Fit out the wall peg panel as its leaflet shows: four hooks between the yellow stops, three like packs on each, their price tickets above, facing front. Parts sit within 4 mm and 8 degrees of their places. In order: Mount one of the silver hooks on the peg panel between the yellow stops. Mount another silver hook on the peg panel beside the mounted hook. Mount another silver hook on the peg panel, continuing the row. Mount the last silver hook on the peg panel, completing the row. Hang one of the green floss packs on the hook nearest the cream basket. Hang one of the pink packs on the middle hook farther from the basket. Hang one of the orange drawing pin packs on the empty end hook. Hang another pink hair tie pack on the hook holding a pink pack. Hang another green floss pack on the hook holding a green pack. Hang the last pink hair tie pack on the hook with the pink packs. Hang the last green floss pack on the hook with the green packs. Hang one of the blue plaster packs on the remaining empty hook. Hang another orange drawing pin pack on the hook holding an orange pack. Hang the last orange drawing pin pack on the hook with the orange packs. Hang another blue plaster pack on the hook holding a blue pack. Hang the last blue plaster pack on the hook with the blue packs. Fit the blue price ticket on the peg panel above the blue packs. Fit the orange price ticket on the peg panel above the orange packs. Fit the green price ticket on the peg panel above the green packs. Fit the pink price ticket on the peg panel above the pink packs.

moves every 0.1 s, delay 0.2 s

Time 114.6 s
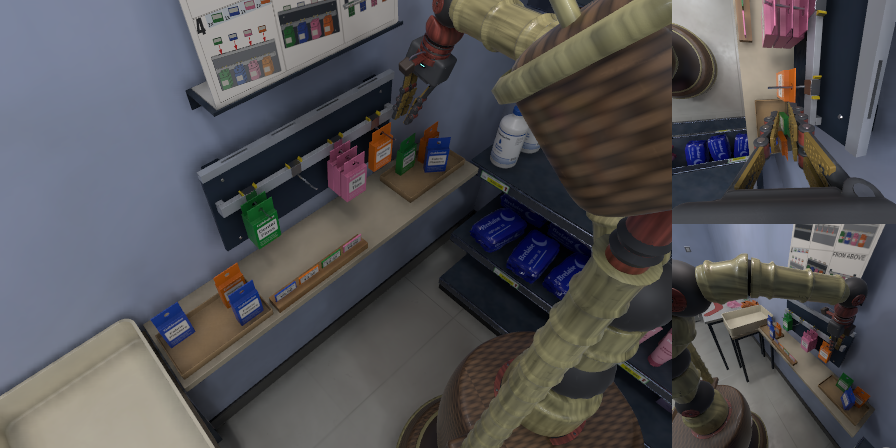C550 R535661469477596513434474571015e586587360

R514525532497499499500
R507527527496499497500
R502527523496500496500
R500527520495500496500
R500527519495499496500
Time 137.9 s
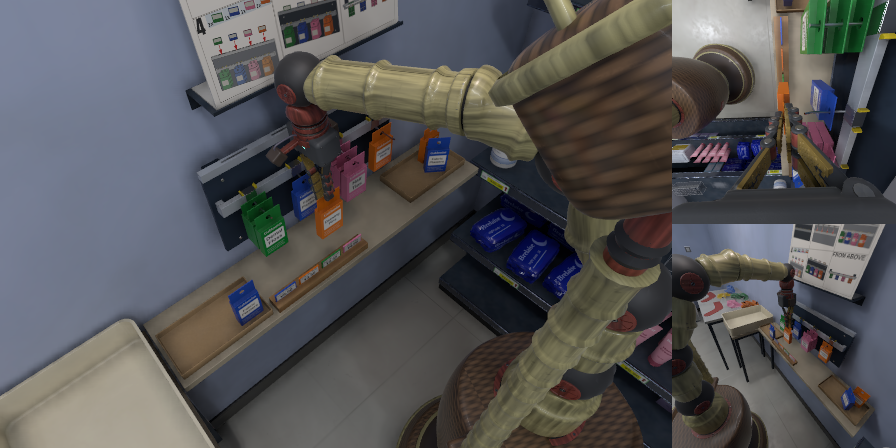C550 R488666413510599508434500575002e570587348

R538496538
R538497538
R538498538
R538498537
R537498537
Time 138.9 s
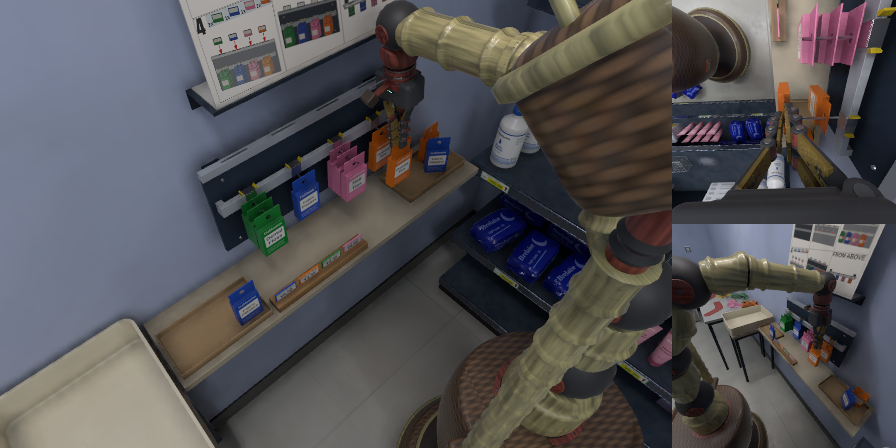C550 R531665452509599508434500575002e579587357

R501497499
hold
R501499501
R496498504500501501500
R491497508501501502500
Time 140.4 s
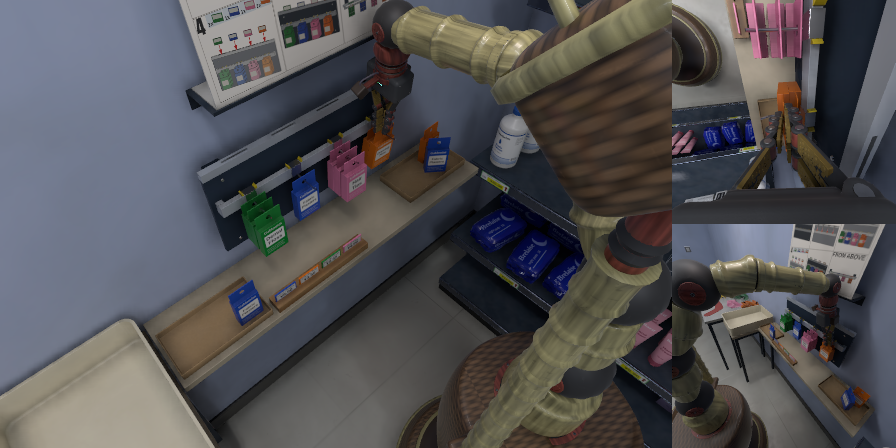C550 R522666465499598520436484575002e577588361

R502498499500500500510
R502499499500500500503
R501500500
hold
hold
hold
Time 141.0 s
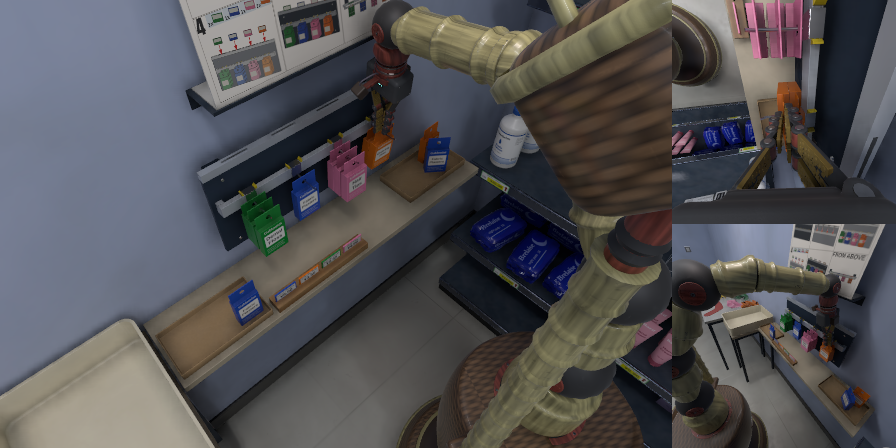C550 R522667465499598521436484575002e577588361

hold
hold
hold
R503489498
R507481499501500501507
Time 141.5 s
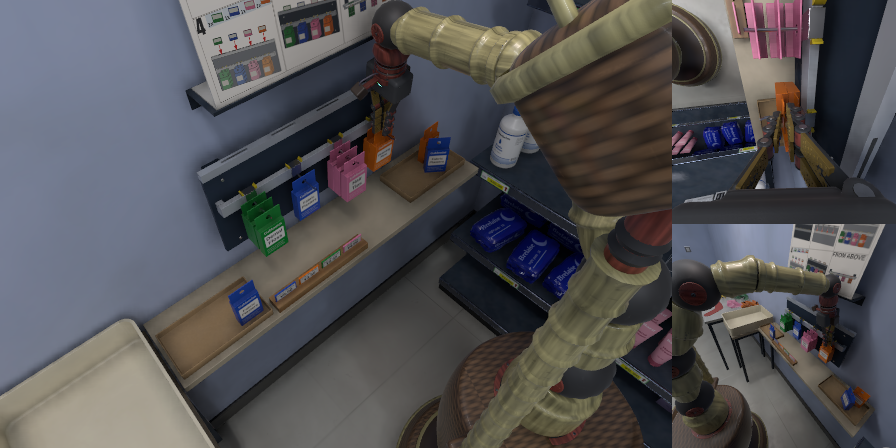C550 R522667465499598521436484575008e577588361

R518482509502499503500
R530489519502498505500
R536495526502498507500
R537499528503498506500
R535504530502498505500
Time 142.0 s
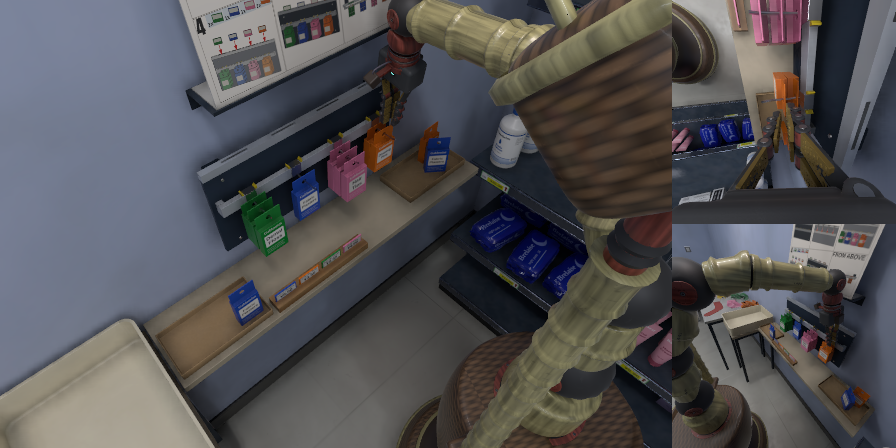C550 R529661468495597523435480574008e581587359

R532508532500499503500
R528514533498499500500
R522518531496499498500
R517519527495499497500
R513519525495499496500
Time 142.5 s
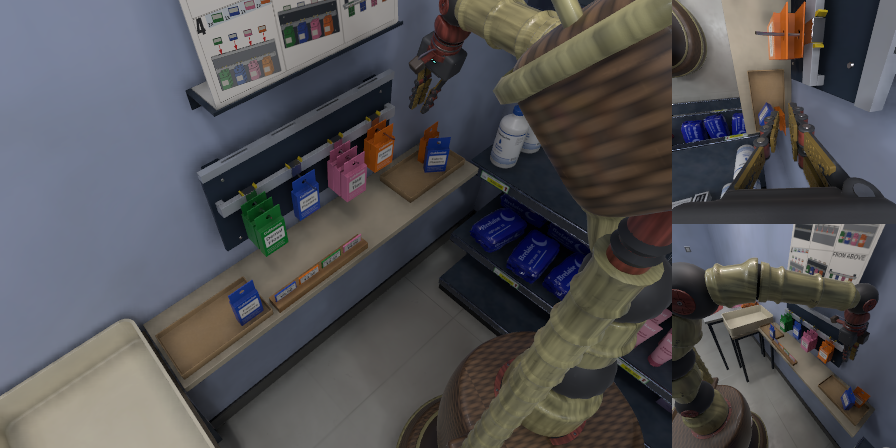C550 R548665484487596523435474571015e586589367

R510519522495499496500
R509518521495499496500
R509518521495499496500
R509517520495499496500
R509517519496499496500
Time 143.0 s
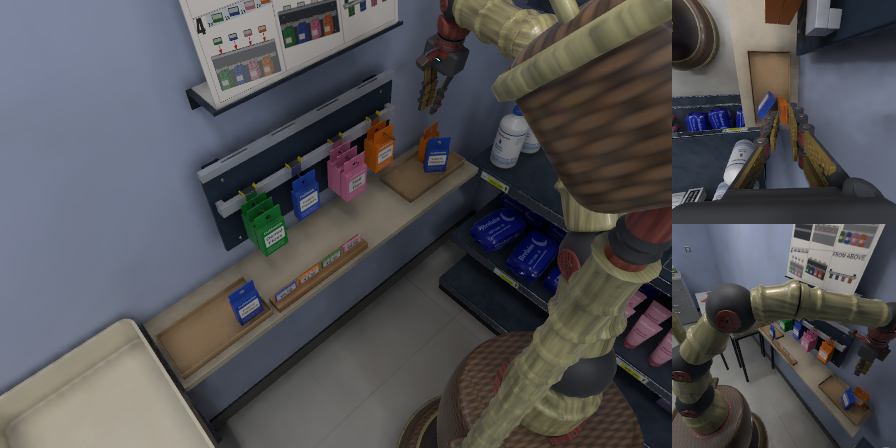C550 R555676498492599512432486572015e583598386

R508517518496499496500
R507520517496500497500
R506523515497500497500
R505523508
R502518502
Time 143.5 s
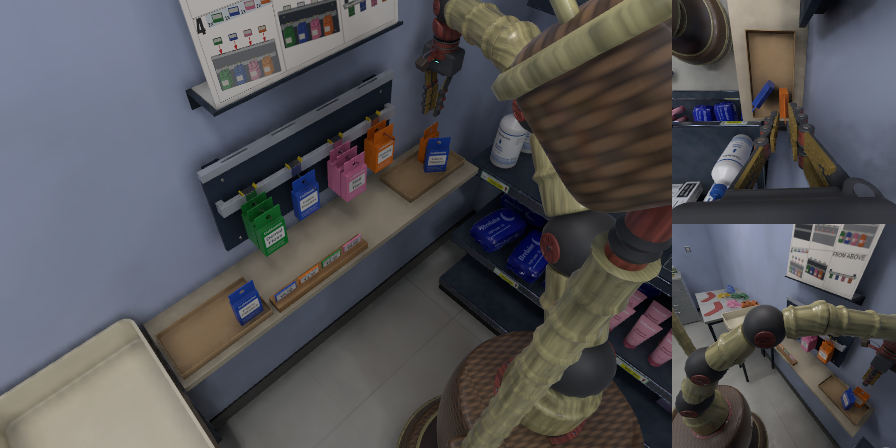C550 R560687508498600502431498572015e581610403

R501508499500500500500
hold
hold
hold
hold
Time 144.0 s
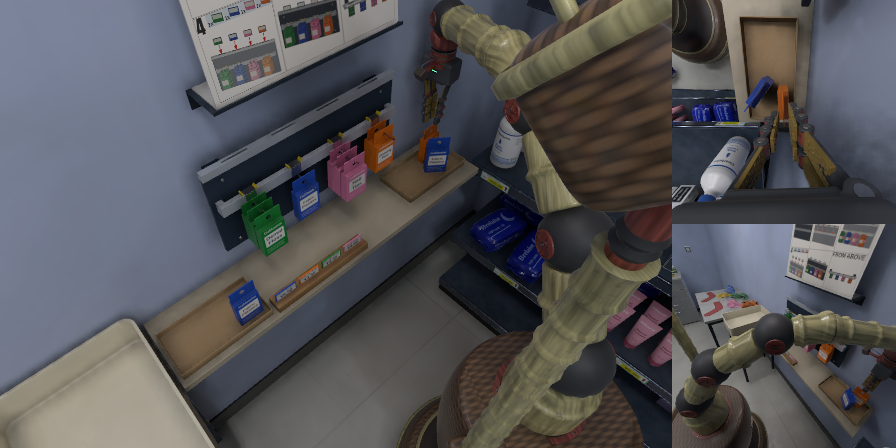C550 R561695511500600500430500572015e581614407

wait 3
R500499499
hold
hold
R501498499
R501501498
R502507497
R502511498500500500485
R501511499
R501507499
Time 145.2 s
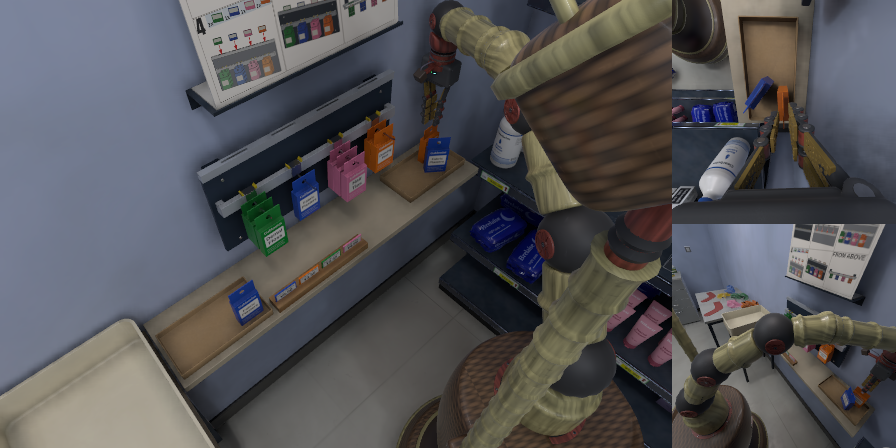C550 R561697510500600500430500572015e581614407

hold
hold
hold
R500499499
hold
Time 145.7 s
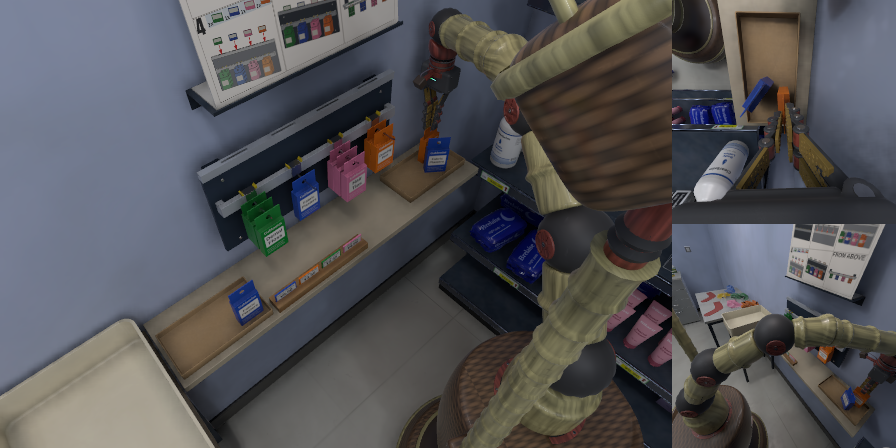C550 R561700510500600500430500572005e581614407

hold
hold
R501489499
R501477499
R501460499
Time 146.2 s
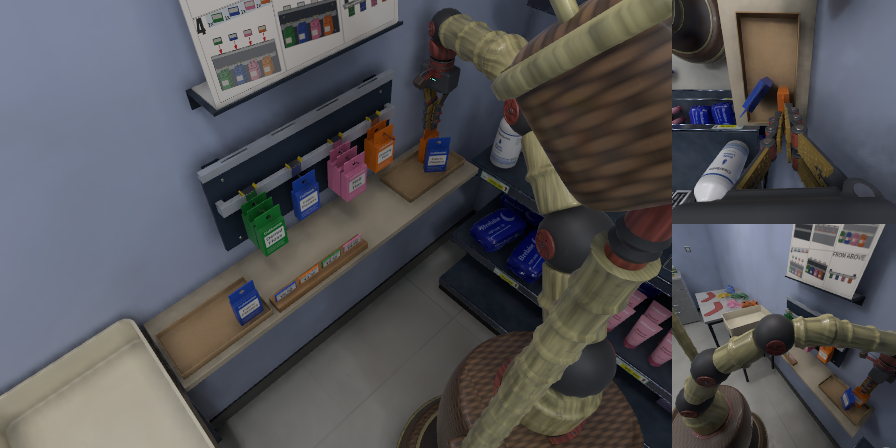C550 R561700510500600500430501572002e581614407

R501450498
R501445498
R500447496
R497456486
R495467475
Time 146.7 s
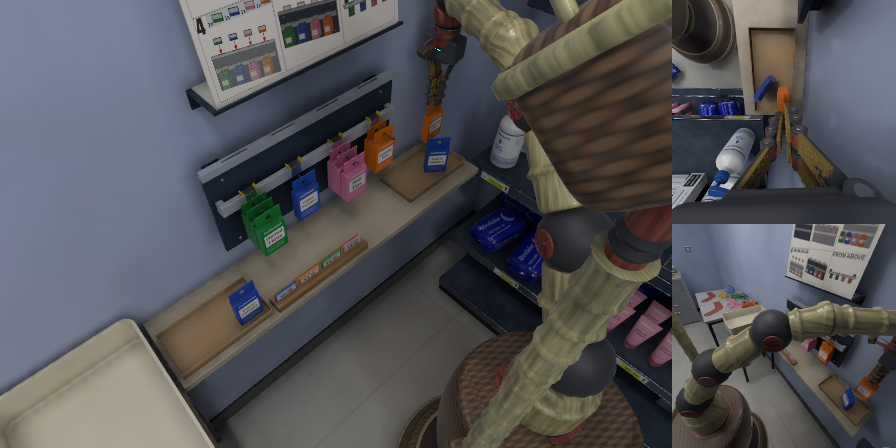C550 R561680510500600500430500572002e581611406

R493478468
R493486466500501500500
R492490465
R492490463
R491489460500501501500
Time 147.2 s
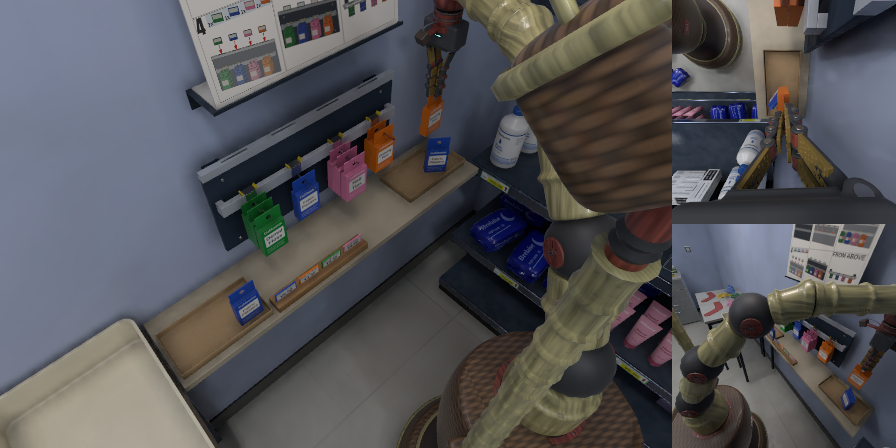C550 R557664496500600501431500573002e581602394

R490488458
R490487455499501500500
R489488454499501500500
R487491453499501500500
R484495453499501500500
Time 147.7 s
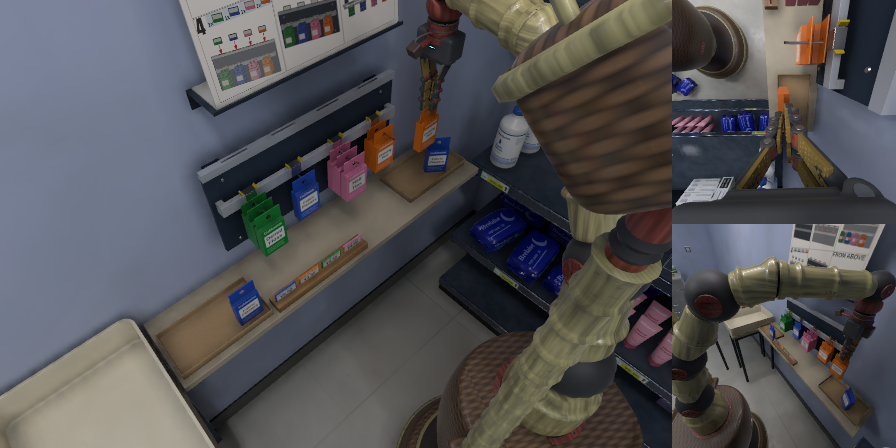C550 R549659474500600501432499574002e582591375

R476508461499502500500
R471520472
R473520488
R480511500499501501500
R491503503
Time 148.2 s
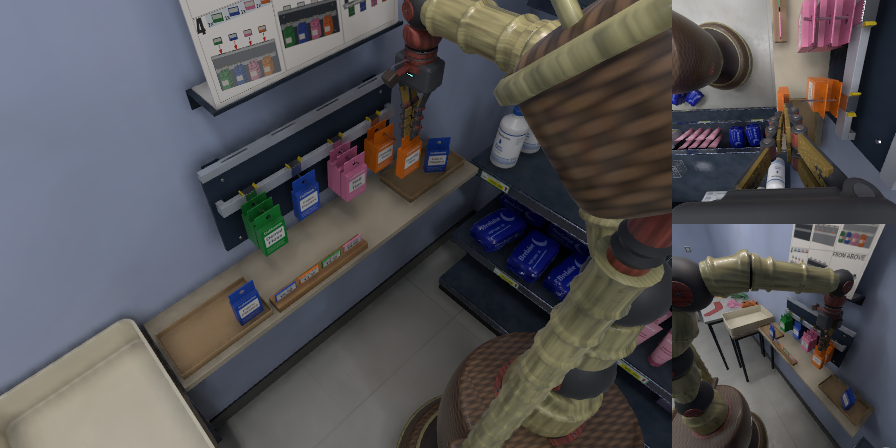C550 R535663455501600501434500575002e582587360

hold
hold
hold
R497499503
R493499507500500501500
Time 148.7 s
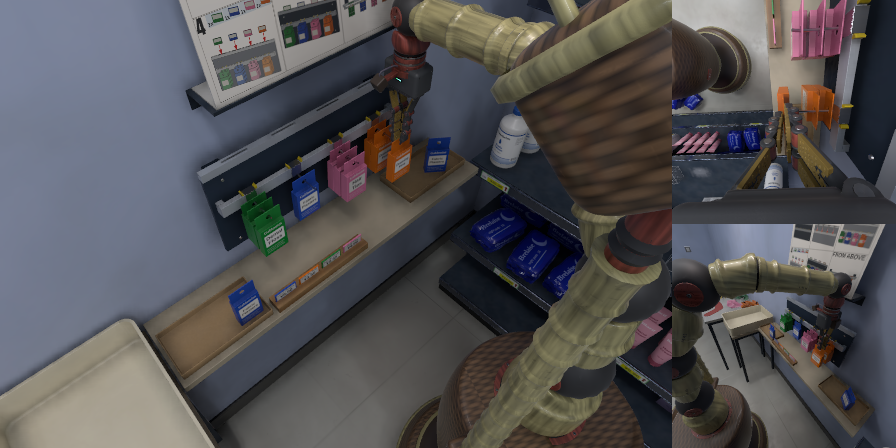C550 R532665456500600500435500576002e580588362

R492500508501500502500
R493501508503500503500
R494501506504500503500
R496500504503500503500
R498500503
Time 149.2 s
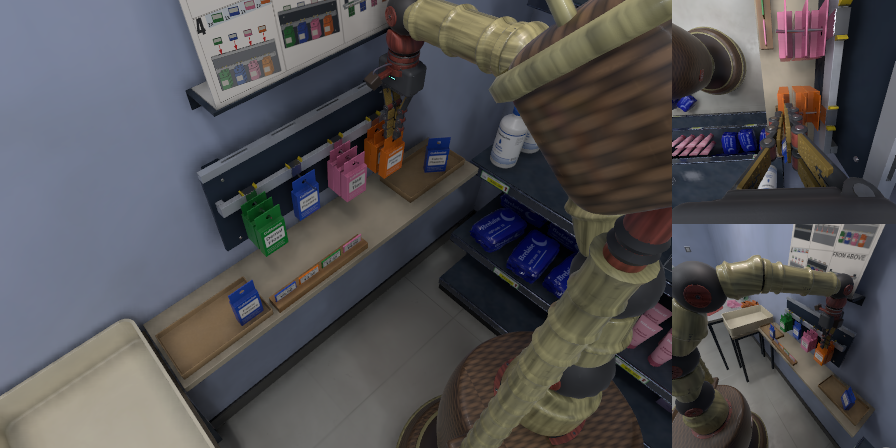C550 R528666460498600503435496576002e578589365

hold
hold
hold
hold
hold
R502498499
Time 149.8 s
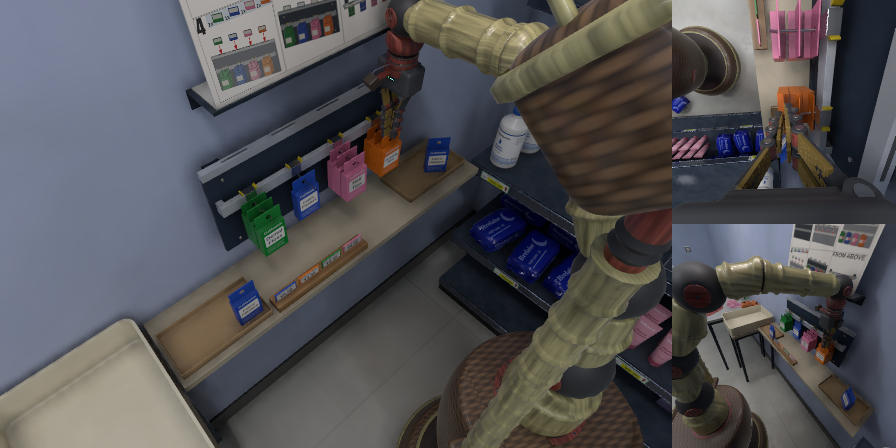C550 R527667461496600505435494576002e578589365

hold
hold
R502498500
hold
hold
R501499499500500500510
R501499499500500500503
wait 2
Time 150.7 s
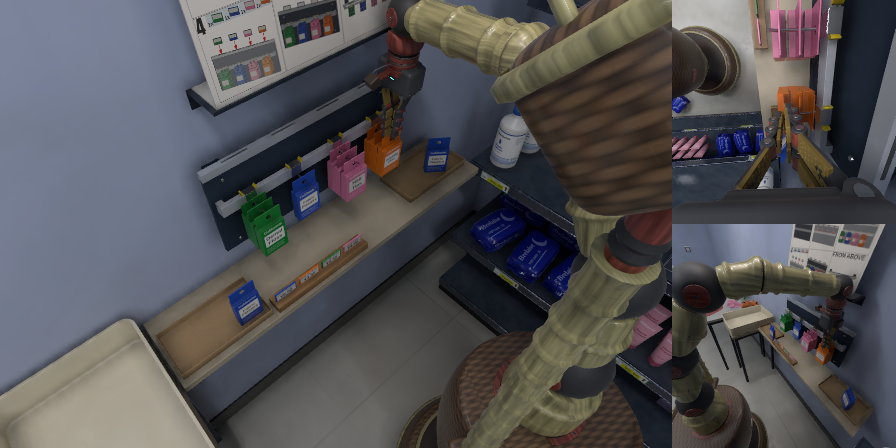C550 R527667461496600505435494576002e578589365

hold
hold
hold
R502499499
hold
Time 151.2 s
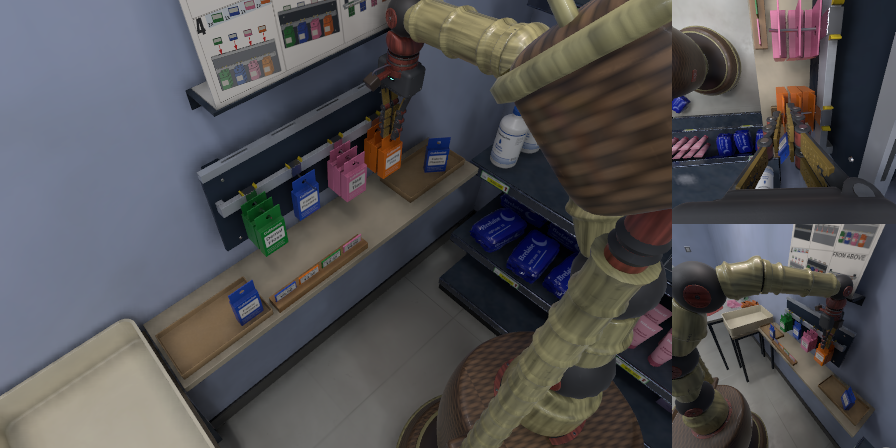C550 R527667461496600504435494576008e578589365

hold
hold
R502489500
R506481501500502500507
R521483509500507500500
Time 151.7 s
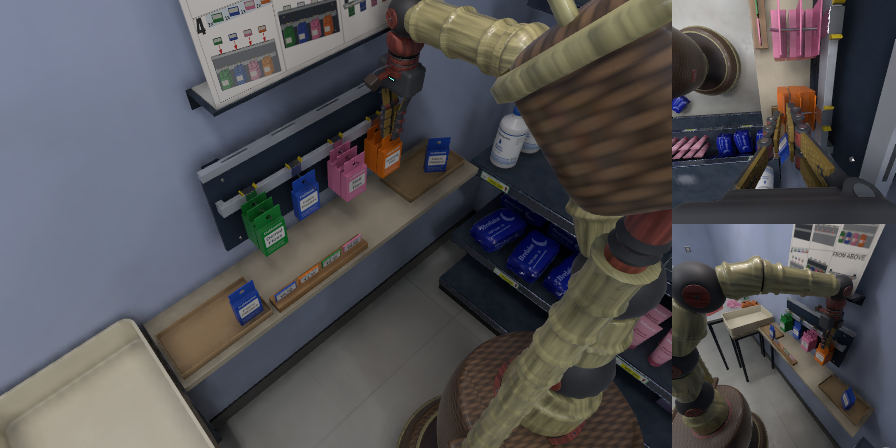C550 R527667461496600504435494576008e578589365

R536491519499513499500
R544498526498517499500
R544504529498518499500
R539512531499517499500
R534519532499517499500
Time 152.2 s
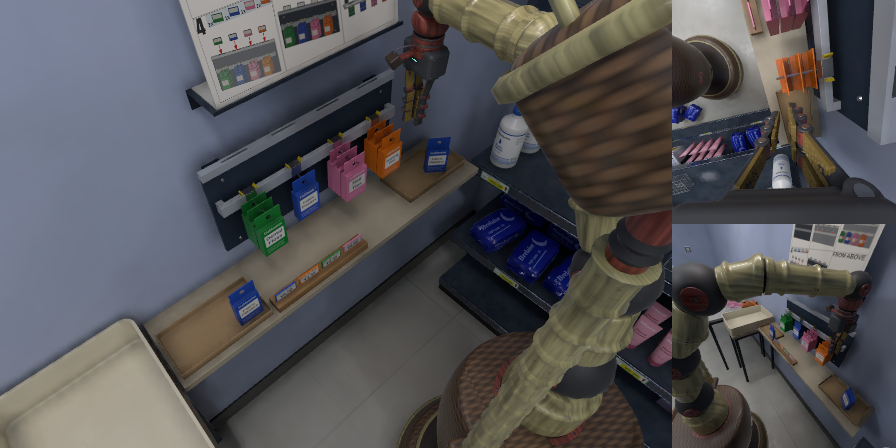C550 R543662469497600503452496587015e581589367

R527528532499515499500
R521533534499514499500
R518536534500513499500
R517535532500512499500
R514533525500510499500
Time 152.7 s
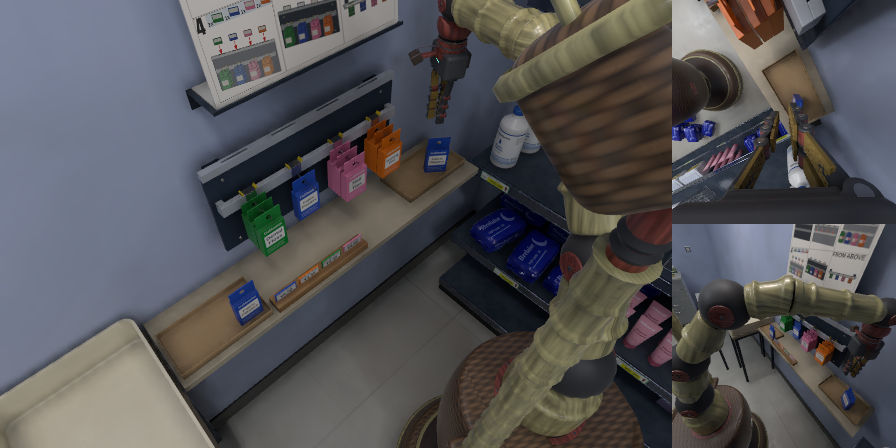C550 R558674484499600501476499597015e583595382

R510532518500507499500
R506527510501504500500
R502520503
R500509499
R500501499
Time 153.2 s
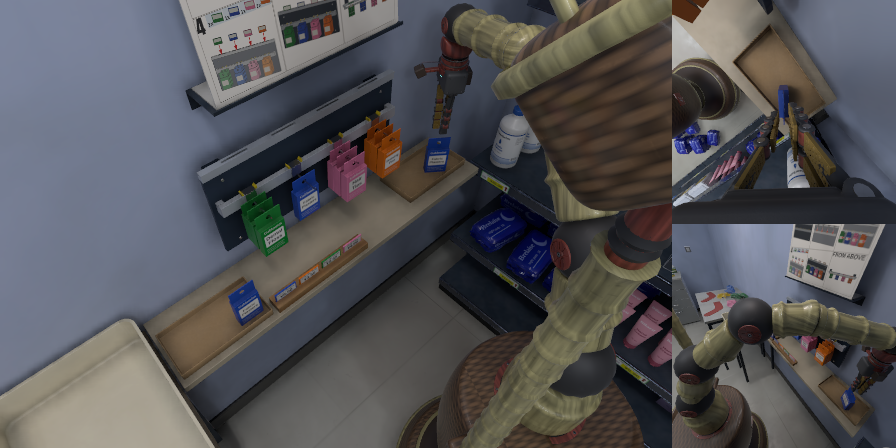C550 R565693497500600499493501600015e584603395

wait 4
R500498499
hold
R500499499
hold
hold
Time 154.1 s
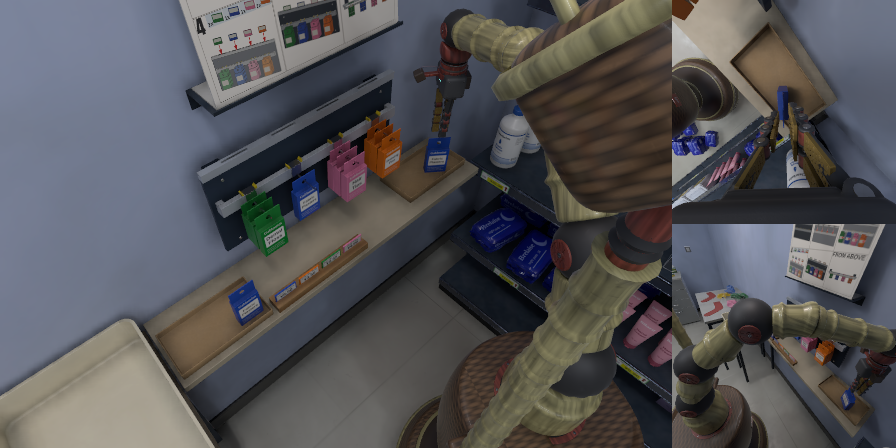C550 R565695497500600500492500600015e584604395

hold
R501504499
R501509499500501500485
R501512498
R501510498
R501505498
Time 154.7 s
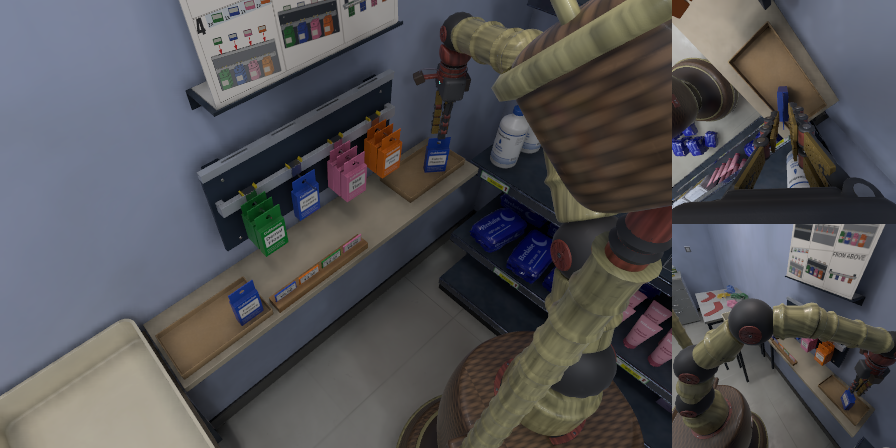C550 R565697497500600500493500600015e584604395

R501500499
hold
hold
hold
hold
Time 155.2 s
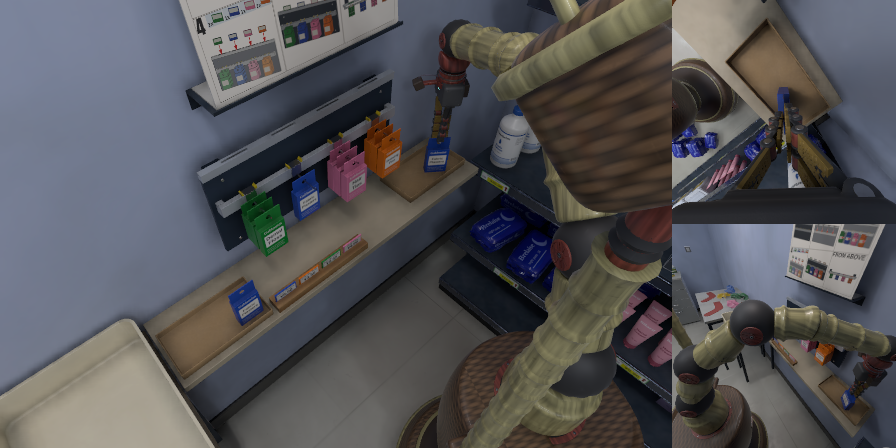C550 R565701497500600500493500600002e584605396

R501488499
R500478498
R499467490500498500500
R497463479500496500500
R495459470500494500500
R493460464500493500500
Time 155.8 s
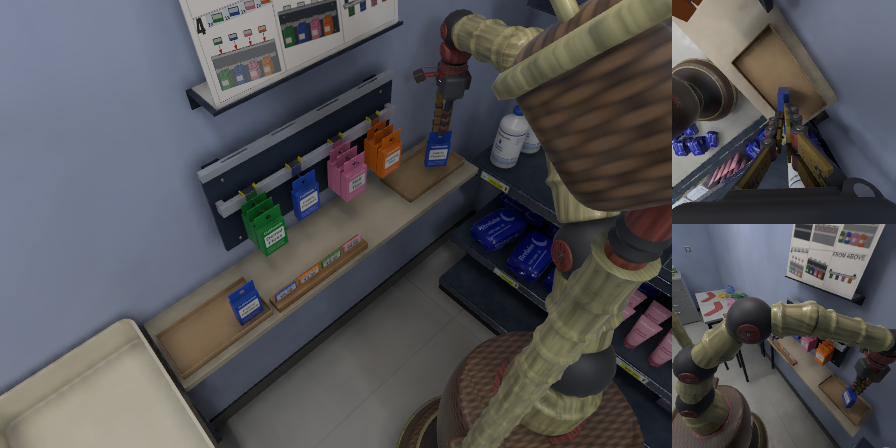C550 R565693495500600500492500600002e584602393

R491463462499492500500
R488465461499491500500
R483470460499491500500
R477476459499492500500
R471483459499492500500
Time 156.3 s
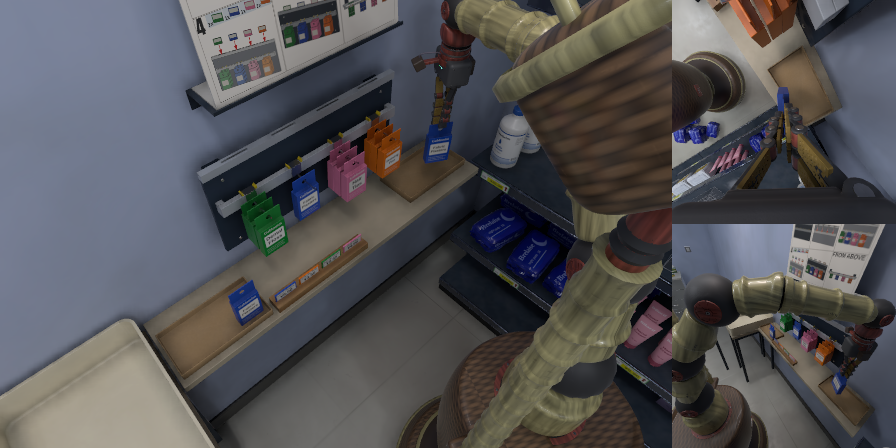C550 R559673477500600501479499598002e585592374

R467489460499491500500
R464495462499492500500
R463498463499492500500
R462499463498492501500
R462499463499492501500
